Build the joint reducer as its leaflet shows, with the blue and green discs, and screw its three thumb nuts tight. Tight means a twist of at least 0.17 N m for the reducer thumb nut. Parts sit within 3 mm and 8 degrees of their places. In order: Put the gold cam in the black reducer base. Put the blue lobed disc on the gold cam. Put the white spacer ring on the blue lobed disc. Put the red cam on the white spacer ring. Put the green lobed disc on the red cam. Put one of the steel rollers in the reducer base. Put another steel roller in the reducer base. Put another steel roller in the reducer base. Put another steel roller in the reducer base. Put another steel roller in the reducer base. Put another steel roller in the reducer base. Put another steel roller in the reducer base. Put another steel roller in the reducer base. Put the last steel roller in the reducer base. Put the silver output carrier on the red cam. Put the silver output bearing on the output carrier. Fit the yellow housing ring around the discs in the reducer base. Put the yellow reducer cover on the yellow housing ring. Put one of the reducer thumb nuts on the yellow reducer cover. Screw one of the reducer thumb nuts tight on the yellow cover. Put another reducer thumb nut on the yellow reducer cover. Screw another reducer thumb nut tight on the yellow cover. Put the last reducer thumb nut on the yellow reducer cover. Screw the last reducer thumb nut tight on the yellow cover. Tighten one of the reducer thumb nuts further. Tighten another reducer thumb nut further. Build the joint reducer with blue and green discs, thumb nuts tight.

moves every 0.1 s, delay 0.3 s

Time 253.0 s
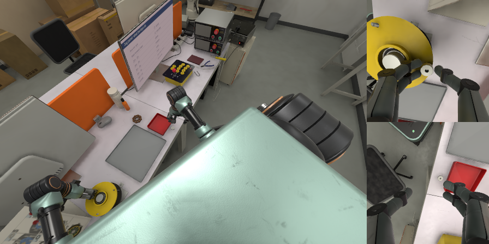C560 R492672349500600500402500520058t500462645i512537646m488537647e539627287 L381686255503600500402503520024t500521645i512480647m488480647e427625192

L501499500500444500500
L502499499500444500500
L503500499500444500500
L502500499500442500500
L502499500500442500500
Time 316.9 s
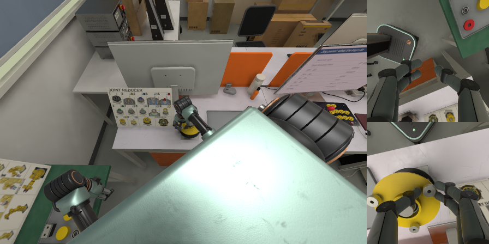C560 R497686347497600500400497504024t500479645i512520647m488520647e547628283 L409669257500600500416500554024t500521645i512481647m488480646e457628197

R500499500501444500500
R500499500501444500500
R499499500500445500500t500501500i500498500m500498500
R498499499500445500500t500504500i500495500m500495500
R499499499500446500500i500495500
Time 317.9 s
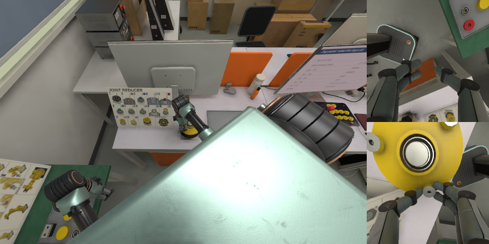C560 R496686347501600497531497405018t500482645i512517647m488518647e544628285 L409669258500600500416500554024t500521645i512481647m488480646e458628197

R501499499500515500500
R501498499500537500500
R502498500501551501500t500505498
R502499500501556501500t500506498
R502499499500556500500i500494498m500493498
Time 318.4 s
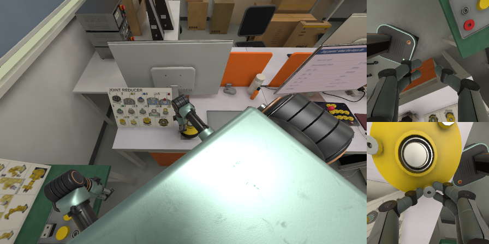C560 R496686347501600497518497402016t500483645i512516646m488516646e544628285 L409669258500600500416500554024t500521645i512481647m488480646e457628197

R502499499500556500500t500507498i500493498
R502499499500556500500
R502499498500556500500
R501499498500555500500t500507497
R501499498500557500500
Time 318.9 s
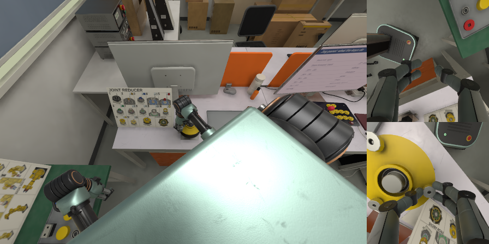C560 R497686347498600498424497435015t500484645i512516646m488516646e546628285 L409669258500600500416500554024t500521645i512481647m488480646e457628197

R501499498500557500500
R501499498500558500500
R500499498500558500500
R500499498500560500500
R500499498500559500500
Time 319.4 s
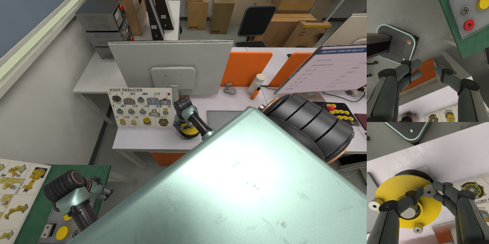C560 R497686346497600501406497533015t500484645i512516647m488516646e547628282 L409669258500600500416500554024t500521645i512481647m488480646e457628197

R500499498500559500500
R500499498501558500500
R499499499501558500500
R499499499500558500500
R500499499500558501500
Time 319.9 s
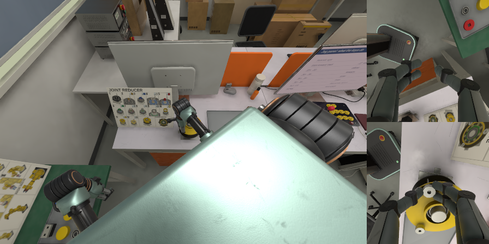C560 R497686346500600503487497599015t500484645i512516647m488516646e545628281 L409669257500600500416500554024t500521645i512481647m488480646e458628196

R500499500500559501500
R500499500500558500500
R500499500500558500500
R500499500500558500500
R500499500500557500500t500505498i500496498m500496498
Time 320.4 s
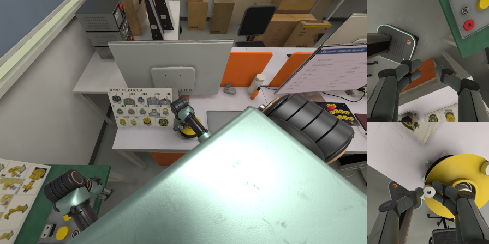C560 R496686346502600502582497557015t500484645i512516647m488516646e543628281 L409669257500600500416500554024t500521645i512481647m488480646e458628196

R501499500500556500500t500501500i500499500m500499500
R501499500500550501500t500499500i500501500m500501500
R500499500500531500500t500498500i500503500m500503500
R500499500500510500500m500502500
hold
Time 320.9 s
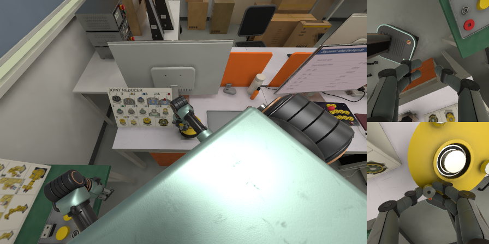C560 R496686347503600498585497448017t500482645i512516647m488517646e542628284 L409669257500600500416500554024t500521645i512481647m488480646e457628196

hold
R500499498501477500500
R500499497501453500500
R500499497500445500500
R500499498500443500500i500501500m500501500
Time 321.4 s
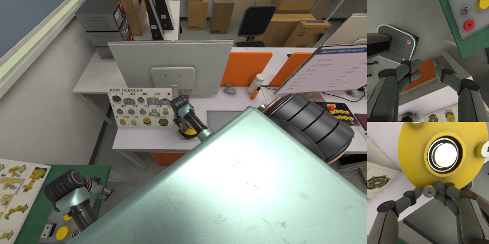C560 R496686347503600498583497444021t500481645i512519647m488519646e542628285 L409669257500600500416500554024t500521645i512481647m488480646e457628197

R501499498500442500500
R501499498500441499500
R502499498500442499500t500499500
R502499498500443500500
R502499499500442500500
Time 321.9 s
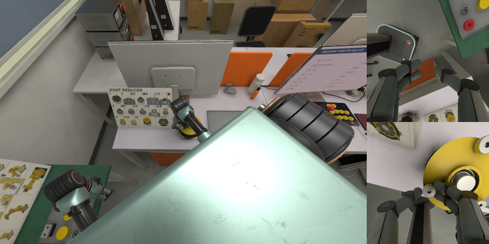C560 R496686346503600502589497545022t500481645i512520647m488519646e542628282 L409669257500600500416500554024t500521645i512481647m488480646e457628197

R502499499500441500500t500499501
R502499499500443500500
R502499499500442500500
R502499500500442500500
R502499500500442500500
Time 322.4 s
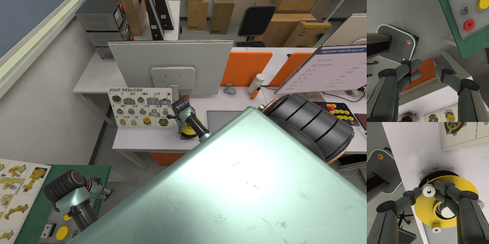C560 R497686346500600503502497600023t500480645i512520647m488520646e544628280 L409669258500600500416500554024t500521645i512481647m488480646e457628197

R502499500500441500500
R501500501500441500500
R501500501500442499500
R501499501500443499500
R500498501500444500500
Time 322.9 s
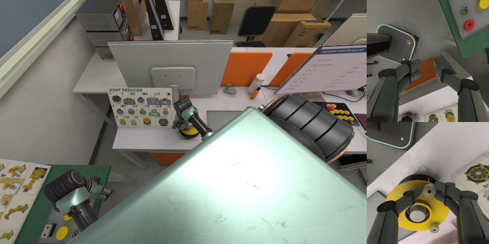C560 R497686346497600502412497547023t500479646i512520647m488520646e547628281 L409669258500600500416500554024t500521645i512481647m488480646e457628197

R500499501500444500500
R500499500500444500500
R500499500500445500500t500499500
R499499500500445500500
R499499500500444500500t500501500i500499500m500499500
